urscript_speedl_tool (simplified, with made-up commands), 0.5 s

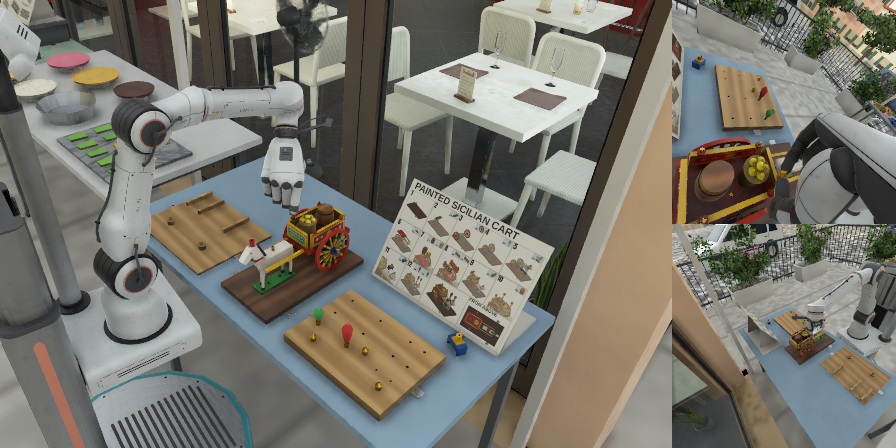R -86 870 1263, 0 100 1, 1 1 -100, 2, tips 24 49 154, 26 81 156, 10 64 89, -14 61 80, -31 59 72. Base. Camera 1048, 2 59 81, 100 -3 0

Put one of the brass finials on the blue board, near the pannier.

speedl(in_tool([-0.015, -0.019, 0.025, 0.00, 0.00, 0.00]), a=5)
rq_move(255)
set_thumb([0.000, 0.000, 0.000])
set_index([0.000, 0.000, 0.000])
set_middle([0.000, 0.000, 0.000])
set_ring([0.000, 0.000, 0.000])
set_little([0.000, 0.000, 0.000])
set_base([0.000, 0.000, 0.000])
